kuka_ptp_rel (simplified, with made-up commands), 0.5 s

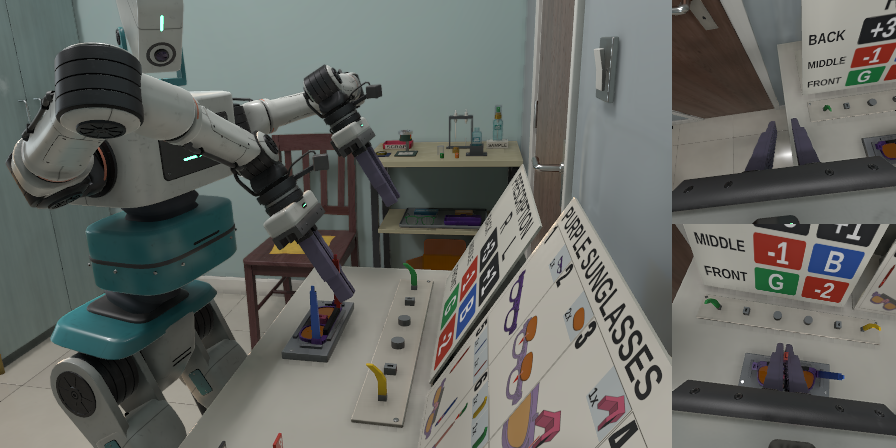R joints 117 27 -116 127 -111 65 97, 449 -69 68, 51 8 -86, 16 -99 0, 4. L joints 105 55 -86 133 -102 94 86, 438 214 152, 49 7 -87, 16 -99 1, 27. Torso joints 314. Base. Camera 784 -831 438, -39 87 -29, 92 39 -6

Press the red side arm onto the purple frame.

R: PTP_REL {A1 -0.40, A2 -1.77, A3 0.70, A4 0.00, A5 -0.03, A6 0.80, A7 1.71}
R: GRIP(0.0)
L: PTP_REL {A1 -0.01, A2 0.12, A3 0.01, A4 0.05, A5 0.00, A6 -0.04, A7 -0.05}
